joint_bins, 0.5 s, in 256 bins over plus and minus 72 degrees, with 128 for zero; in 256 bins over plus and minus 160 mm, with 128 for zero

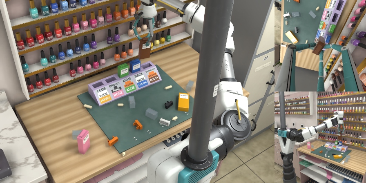R joints 119 39 -103 65 106 -99 39, 702 -364 280, 1 1 -100, 97 -24 1, 23, tips 0 -23 199, 10 11 197, -11 11 197. Torso joints 290. Base. Camera -329 477 1192, 58 -45 -68, -59 -81 4

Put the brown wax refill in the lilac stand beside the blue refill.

112 117 129 95 122 138 93 12 128 128 128 128 128 128 128 128 128 127 128 128 128
